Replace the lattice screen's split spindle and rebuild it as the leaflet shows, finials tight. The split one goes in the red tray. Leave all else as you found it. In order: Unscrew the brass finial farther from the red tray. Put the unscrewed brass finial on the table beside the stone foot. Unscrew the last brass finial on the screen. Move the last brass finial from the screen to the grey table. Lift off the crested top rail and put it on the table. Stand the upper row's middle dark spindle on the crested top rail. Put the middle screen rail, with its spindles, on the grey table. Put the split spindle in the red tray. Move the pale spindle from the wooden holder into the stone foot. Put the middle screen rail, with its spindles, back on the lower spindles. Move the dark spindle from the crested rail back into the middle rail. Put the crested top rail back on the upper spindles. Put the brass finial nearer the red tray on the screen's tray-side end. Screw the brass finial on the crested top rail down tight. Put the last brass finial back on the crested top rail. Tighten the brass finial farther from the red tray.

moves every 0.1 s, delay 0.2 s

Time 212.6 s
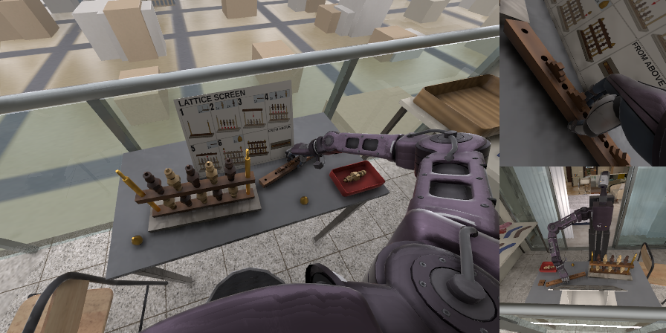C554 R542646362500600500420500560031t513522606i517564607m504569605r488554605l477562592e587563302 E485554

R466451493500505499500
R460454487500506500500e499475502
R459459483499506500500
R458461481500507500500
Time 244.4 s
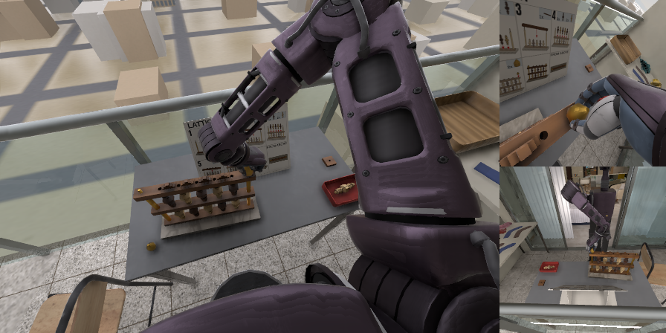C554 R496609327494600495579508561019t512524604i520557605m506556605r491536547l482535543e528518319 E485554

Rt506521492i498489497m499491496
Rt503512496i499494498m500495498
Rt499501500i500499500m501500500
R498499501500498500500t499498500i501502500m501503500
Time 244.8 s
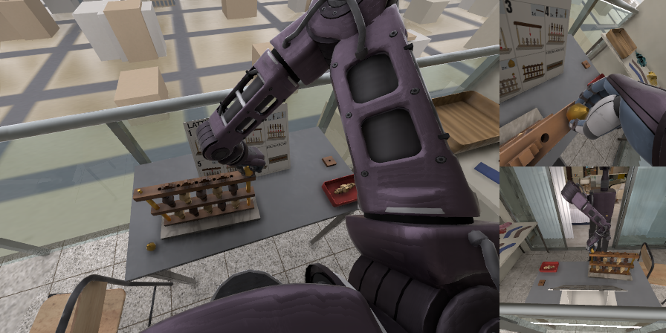C554 R496609327494600495583508555020t513524604i520557605m504556604r491536547l482535543e527518319 E485554

R498499501500497500500t499497500i501504500m501505500
R498500501500486500500t500492499i500508500m500508500r500500501l500500501e501494498
R499500500500466500500t501492500i500506501m500507501r500499503l500499503
R499499499500449500500t501495500i500502500m500503500r500497504
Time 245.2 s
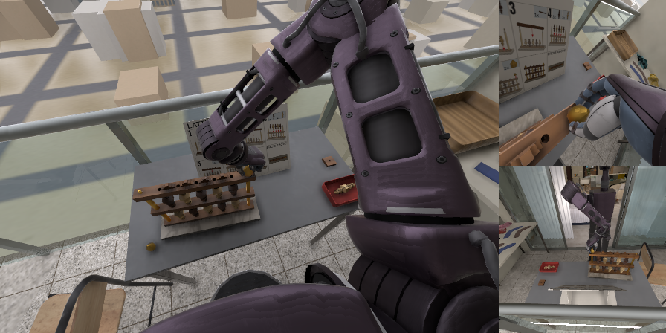C554 R495609327494600495581508559027t512520604i520560605m505560604r491536547l482535543e527518318 E485554

R499499497500443501500i500499500r500498505l500499504e536499500
R499499497500442501500t500501500m500499500r500499503e553514503
R499500498500442501500l500500502e569529503
R499500499500443501500r500500502l500500501e574540497
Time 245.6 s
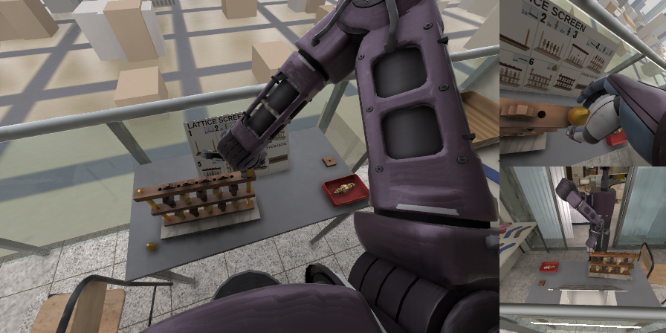C554 R495609327498600492521509597037t512514604i520564605m505564605r492534552l482534547e536516318 E485554

R499500499500443500500l500500501e570543491
R500500499501443500500r500500502e555531486
R500500499500445501500r500500502l501500501
R499500498499449501500
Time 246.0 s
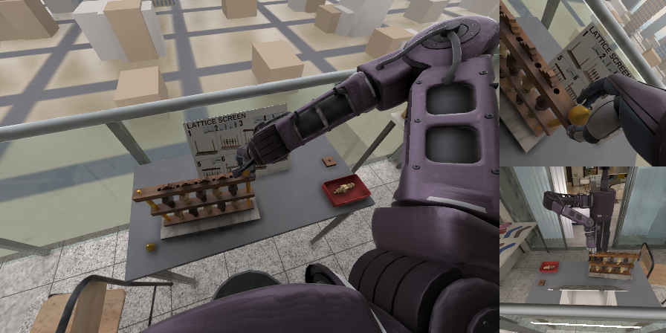C554 R495609326506600493442509581036t513515604i520563605m505564605r492534554l481533548e563530317 E485554

R498499499500460501500
R498498500500470501500l500499501e489478498
R499499501500473501500e498498500
R499499500500473501500e511524502
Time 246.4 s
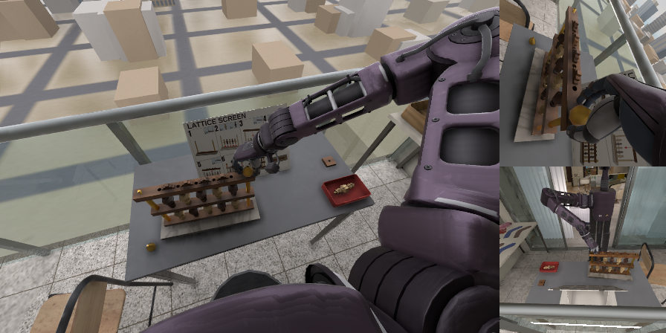C554 R495609326508600498404509528036t512515604i520563605m505564605r492534555l482533549e569526314 E485554

R500500499500466500500e517546504
R501500498500458500500e508547506
R501500498500452500500
R499500499500447500500
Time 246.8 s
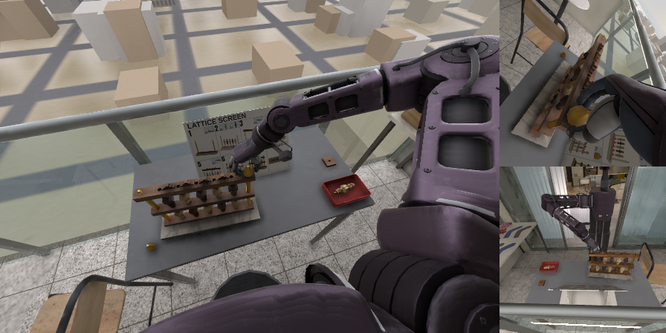C554 R495609327508600501402509483036t512515604i520563605m505564605r492534556l482533550e571534314 E485554

R498500499500443500500e469509515
R499500499500442500500e463501515
R500500499500442500500e457486513
R500500499501442500500e451474510
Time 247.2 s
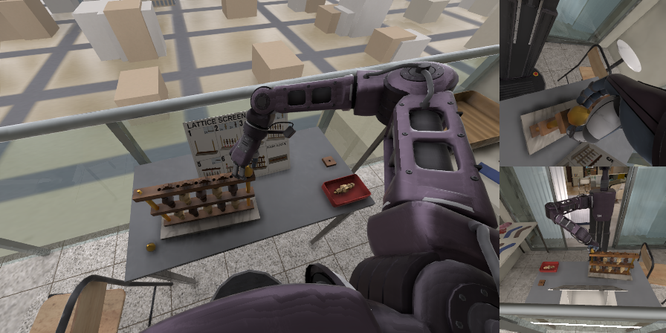C554 R495609327505600506442508419036t512515604i520563605m505564605r492534556l482533550e564544319 E485554

R500499500501442500500e448466505
R500499500501442499500e448467500
R500499500501442499500e451468495
R500500500502442499500e458472492
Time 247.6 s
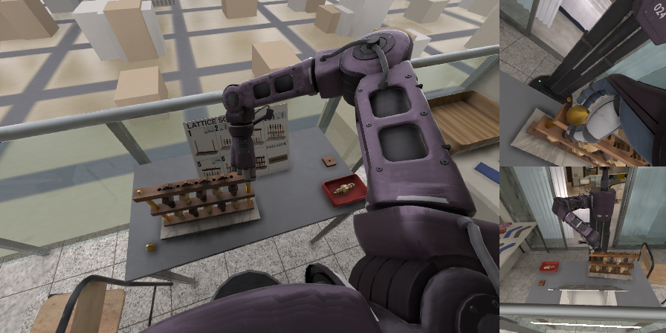C554 R495609326498600507511507401036t512515604i520563605m505564605r492534556l482533550e545535323 E485554

R501499500501452499500e471481493
R500499500501475499500
R500499500500493500500
hold
